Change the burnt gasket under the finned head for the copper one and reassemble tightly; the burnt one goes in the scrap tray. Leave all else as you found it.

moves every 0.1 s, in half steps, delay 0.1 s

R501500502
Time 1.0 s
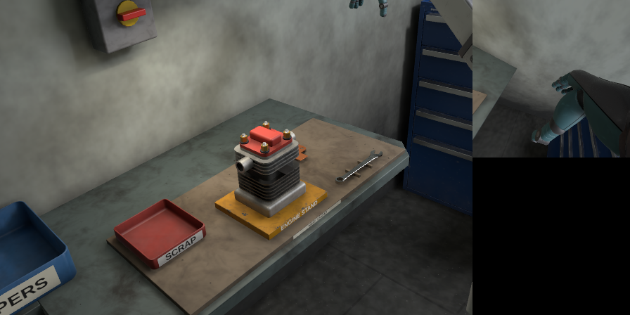C531 R578591574500600500450500587093t515490622i521603619m504605623r487605619l472601598e602554532

B497502500
B491506500
R499500498 B482512500
B472518500
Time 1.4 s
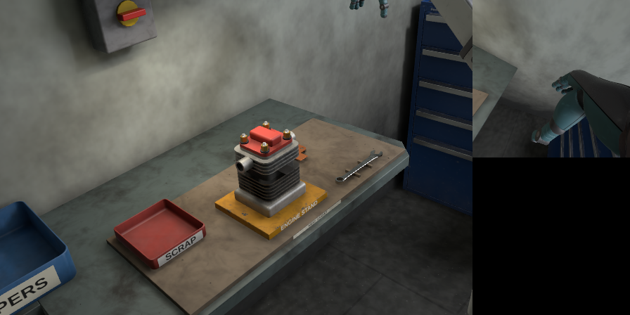C531 R578592573500600500450500587093t515490622i521603619m504605623r487605619l472601598e602554530

B464524500
B457528500
B452531500
B449534500
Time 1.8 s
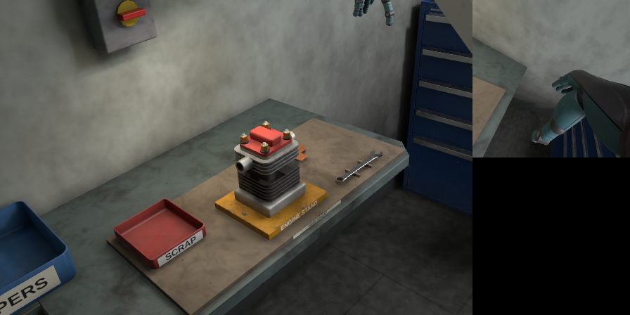C531 R576592552500600500450500587093t515490622i521603619m504605623r487605619l472601598e601555513

B447535500
B446535500
B448534500
B451533500
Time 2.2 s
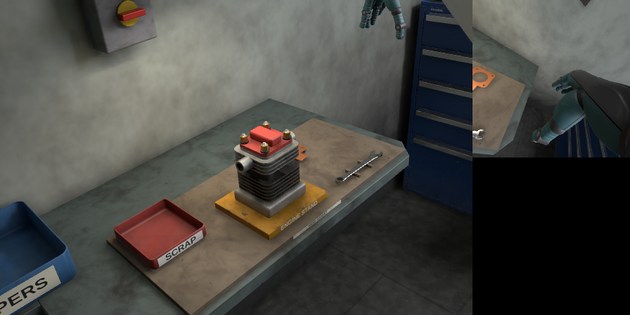C531 R575592524500600500450500587093t515490622i521603619m504605623r487605619l472601598e599555485

B456529500
B462525500
B469520500
B478514500
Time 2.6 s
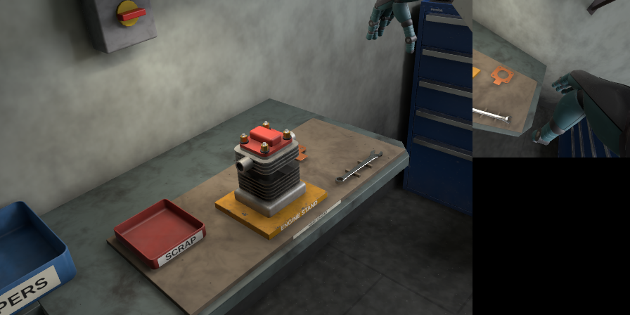C531 R573591502500600500450500587093t515490622i521603619m504605623r487605619l472601598e598555462

B487508500
hold
hold
hold
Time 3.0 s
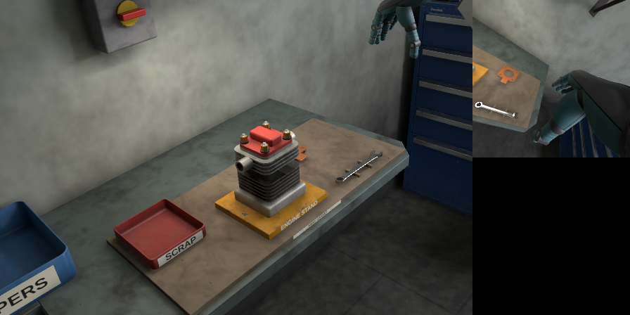C531 R573591496500600500450500587093t515490622i521603619m504605623r487605619l472601598e597555455

hold
R473506484499496498500
R444514466496492498500
R421518452495490497500
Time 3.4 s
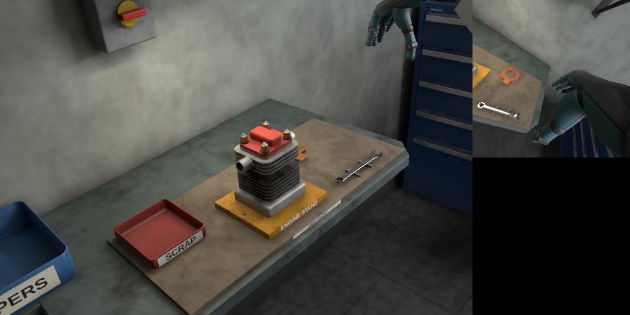C531 R571592496500600500449500586093t515490622i521603619m504605623r487605619l472601598e596555454

R412520447493490495500
R406522444493488495500
R408522442495488497500
R408520442495488497500
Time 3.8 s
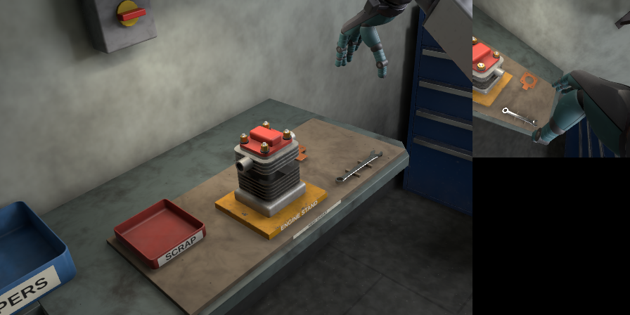C531 R550597482504600495442506581093t515490622i521603619m504605623r487605619l472601598e580558447

R408520442493488495500
R408522442492488497500
R412522444493488498500
R431524457496490498500
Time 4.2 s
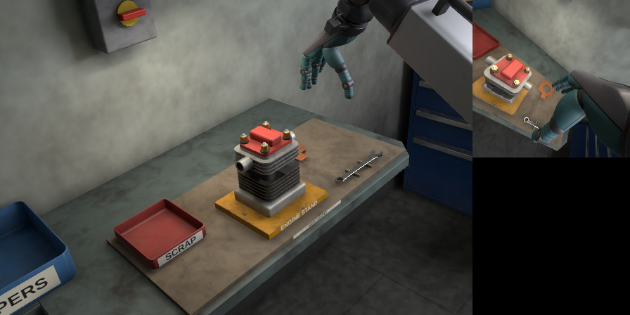C531 R531602469508599491435512575093t515490622i521603619m504605623r487605619l472601598e563560439

R455526473496494498500
R480518489
R494508500
hold
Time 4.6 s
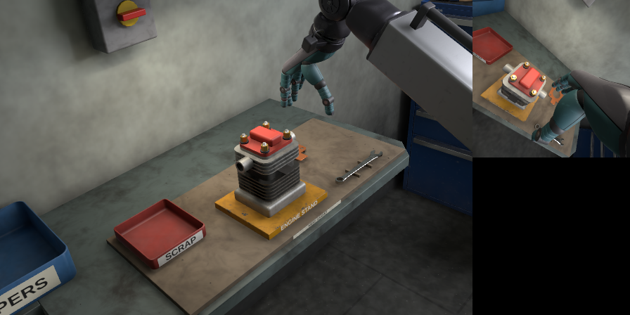C531 R522606463510599490433515573093t515490622i521603619m504605623r487605619l472601598e553564434

R501500502
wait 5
R503500503
hold
R501500504
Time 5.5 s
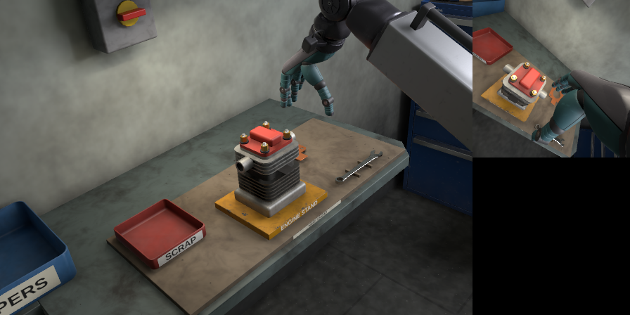C531 R522606463510599490433514573093t515490622i521603619m504605623r487605619l472601598e553564435

hold
hold
R503516503
R505534503
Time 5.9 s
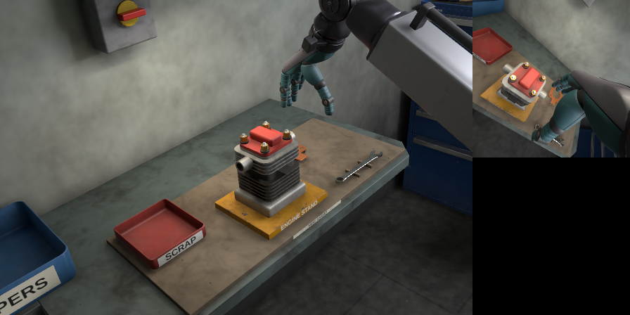C531 R522606464510599489433514573093t515490622i521603619m504605623r487605619l472601598e553564435

R504548505
R498552507
R470536523
R441512533
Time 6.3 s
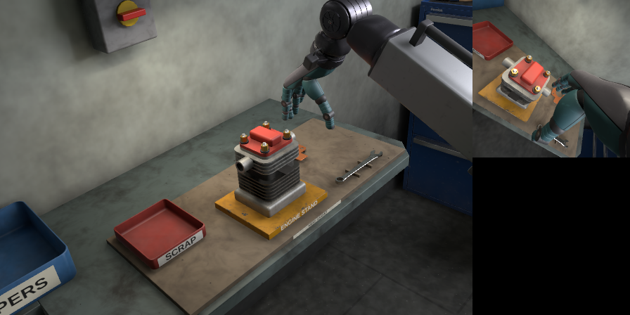C531 R522615464510599489433515573093t515490622i521603619m504605623r487605619l472601598e554572435

R425500499
R423498451
R422500422
R425500419
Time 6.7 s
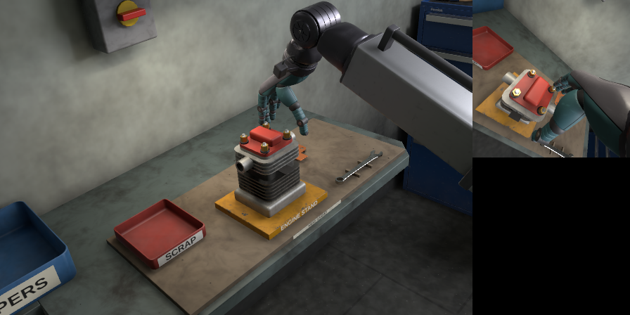C531 R508617463510599489433515573093t515490622i520605618m503608622r487605619l472602598e540573435

R426500421i501497501
R432500421498498501500
R470500420m502494501r501498501
R518500426i500501500r502494502
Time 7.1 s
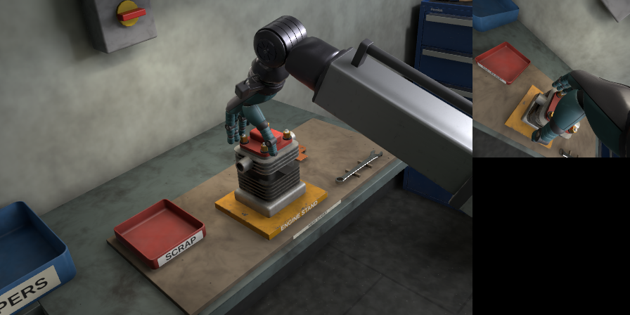C531 R492617447510599490433514573093t515490622i521603619m504607622r486610617l472602598e527573420

R554500437i500501500m500499500r500498500
R573500456
R579500503m500501500r500501500
R580500550
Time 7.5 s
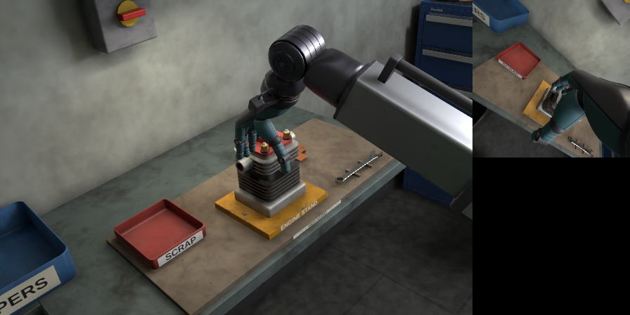C531 R500617433509599490433514573093t515490622i522604619m504604623r488605619l472602598e536574408

R582498577r498501500
R586500587r494504499
R583502584
R575502581r498501500
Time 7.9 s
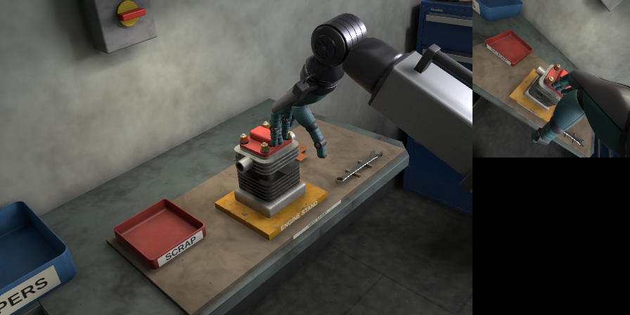C531 R517617445509599489431514571093t515490622i522603619m505604623r491605620l472602598e551574418

R535502589m498503500r494503499
R480500586m499501500
R442500571r499500500
R430500550
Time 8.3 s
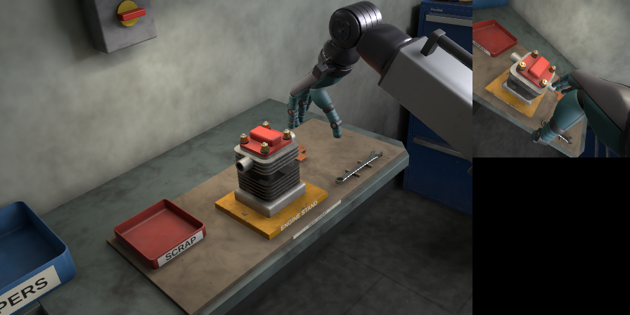C531 R524617462509599489432515572093t515490622i522603619m505605623r488605619l472602598e555574433

R423500500
R423498451
R422500425i502500500
R421500418i503497501
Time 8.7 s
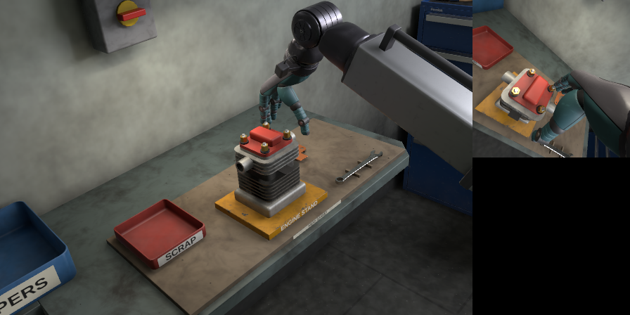C531 R508617464510599489433515573093t515490622i519606618m502606623r487606620l472602598e541573435

R421500418i501497501
R431500420
R472502421m503494501r501497501
R515500426m501498500
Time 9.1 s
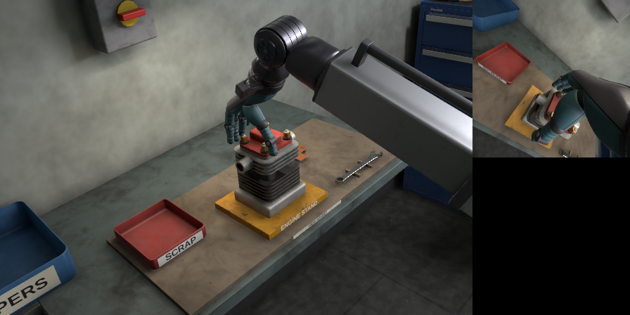C531 R492617447510599490433514573093t515490622i521604619m503607623r487610618l472602598e527573420

R553498439r500499500
R573500456i500501500
R579500503
R580500550
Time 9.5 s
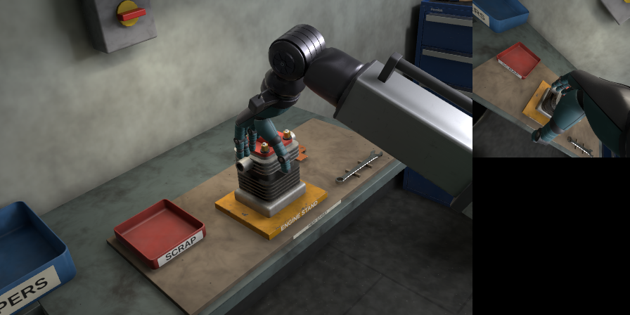C531 R500617433509599490433514573093t515490622i522603619m504605623r488605619l472602598e536574408

R582500577
R585502585m498502500r496504499
R583502584m498502500
R575500575m499502500r498502500
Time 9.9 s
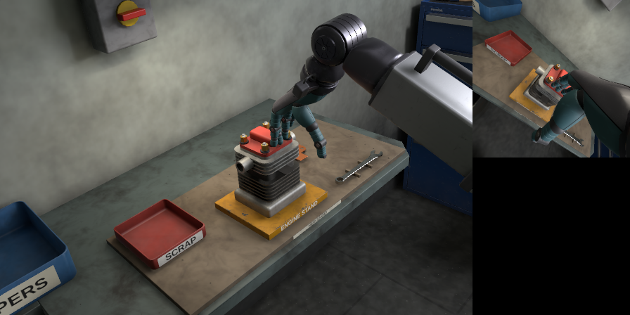C531 R517617445509599489432514572093t515490622i522603619m505603623r491603620l472602598e551574418

R550502552r498503499
Ri497502499
R501500504r499500500
hold
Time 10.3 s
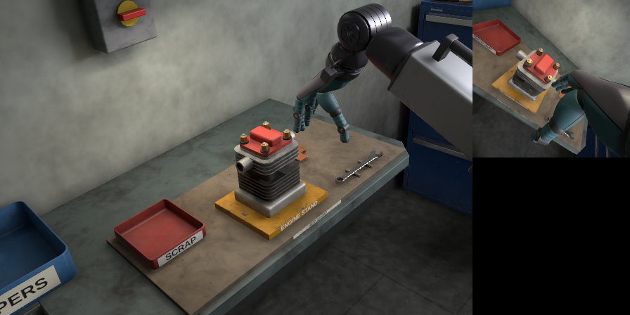C531 R528617455509599489432514572093t515490622i522603619m504605623r488606619l472602598e559574426

hold
hold
R483500536
R463500567
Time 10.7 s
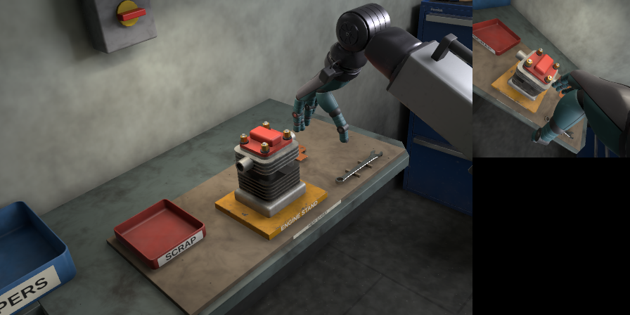C531 R527617455510599489432514572093t515490622i521603619m504605623r487606620l472602598e559574426

R441500572
R430500550
R425500499
R424500449
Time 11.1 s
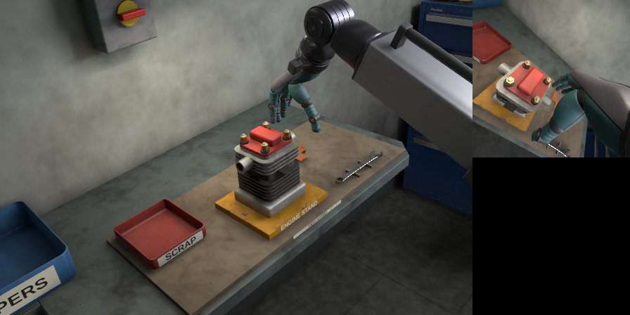C531 R514617467510599489433515572093t515490622i521603619m504605623r487606620l472602598e548573439

R423500424
R424500418i502498501
R424500418i501497501r502497501
R433500420i502495502m500497501
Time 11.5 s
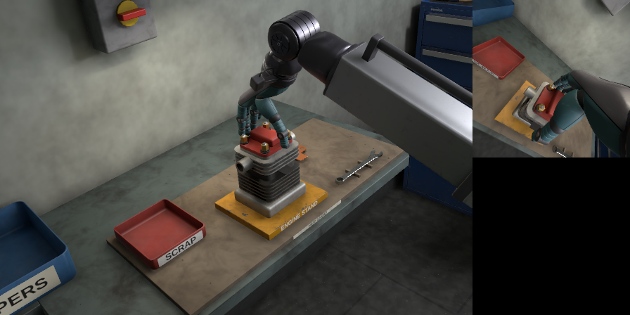C531 R497617453510599490433514573093t515490622i520608617m503607622r487608619l472602598e534573427

R472500421i501497501r501497501
R515500426
R553500439i500501500m501500500
R573500456m500501500
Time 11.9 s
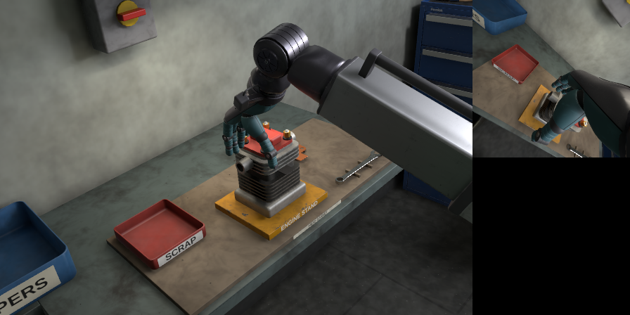C531 R493617438510599490433514573093t515490622i522603619m504604623r488606619l472602598e528573413

R579500503
R580500550
R582500577r498502500
R583502584m498502499r497504499
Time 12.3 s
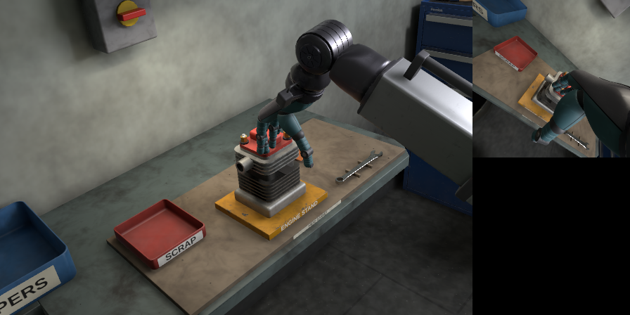C531 R510617438509599490432514572093t515490622i522604619m508602624r489604620l472602598e543574411

R583502584m498502499
R572500580r497503499
R532500586r498503499
R481500585
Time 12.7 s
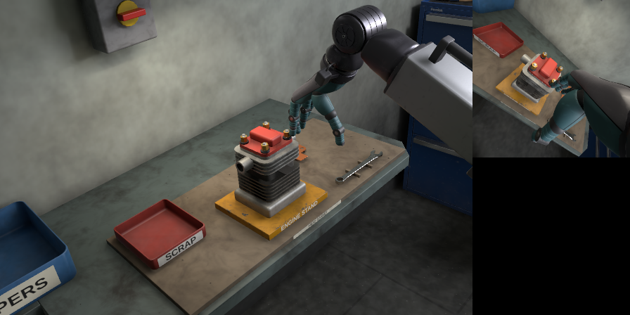C531 R526617455509599489432514572093t515490622i522601620m504604623r488606620l472602598e557574425

R444500573
R428500552
R423500500
R424500449
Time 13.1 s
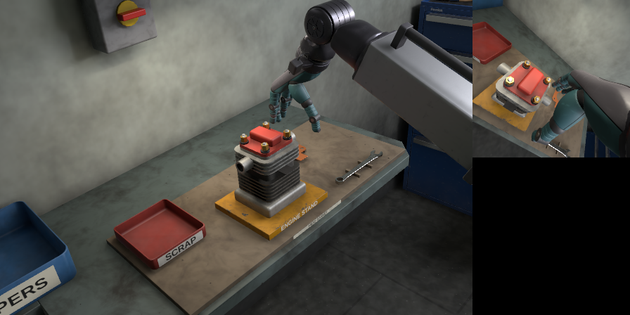C531 R514617468510599489432515572093t515490622i521604619m504605623r487606619l472602598e548573439

R423500424
R422500419m502497501
R424500418i501497501r502499500
R432500419r501498500
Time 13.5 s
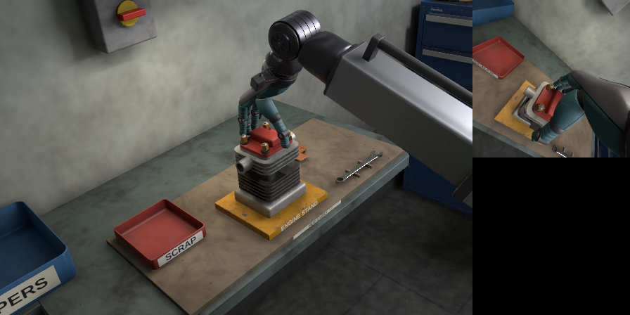C531 R500617455510599490433514573093t515490622i519606618m503607622r487607619l472602598e534573427

R467500420m503495501
R514500424i499500500m501497500r502493503
R553500439i500501500
R571500457
